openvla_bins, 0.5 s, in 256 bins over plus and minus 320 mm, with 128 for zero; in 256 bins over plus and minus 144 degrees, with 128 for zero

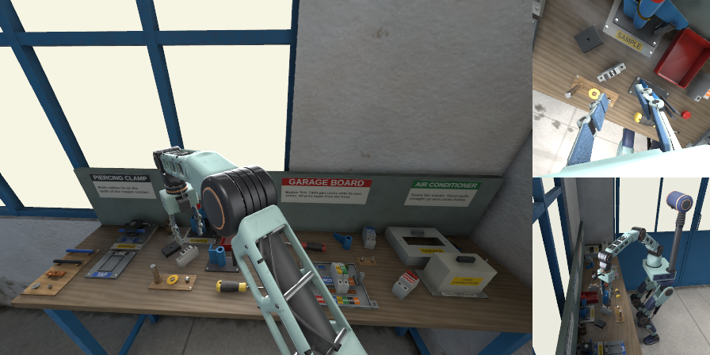R -271 197 671, 1 89 46, 76 -31 57, 56. Base. Camera 1505, 0 -89 -46

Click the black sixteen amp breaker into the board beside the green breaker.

119 142 137 128 119 123 103 128 128 128
